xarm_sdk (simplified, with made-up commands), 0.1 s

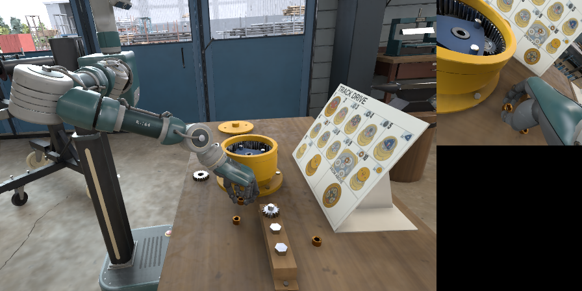R 419 -467 28, 0 3 -100, 99 -15 -1, 12, tips 16 35 124, 24 61 125, 6 63 125, -10 40 63, -21 39 56. Base. Camera 305 -1056 453, 10 91 -40, 99 -13 -6
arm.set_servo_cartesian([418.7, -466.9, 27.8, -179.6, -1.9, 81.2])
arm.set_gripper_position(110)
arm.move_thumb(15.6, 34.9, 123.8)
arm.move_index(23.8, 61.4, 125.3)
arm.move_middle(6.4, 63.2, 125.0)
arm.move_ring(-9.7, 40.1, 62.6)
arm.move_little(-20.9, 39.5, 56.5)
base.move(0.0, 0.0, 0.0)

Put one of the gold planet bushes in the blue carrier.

arm.set_servo_cartesian([418.0, -463.0, 71.0, -179.6, -1.9, 83.0])
arm.set_gripper_position(0)
arm.move_thumb(16.2, 46.5, 120.2)
arm.move_index(22.8, 55.7, 123.7)
arm.move_middle(6.2, 56.9, 122.6)
arm.move_ring(-9.7, 40.1, 59.6)
arm.move_little(-20.2, 39.9, 55.1)
base.move(0.0, 0.1, 0.0)
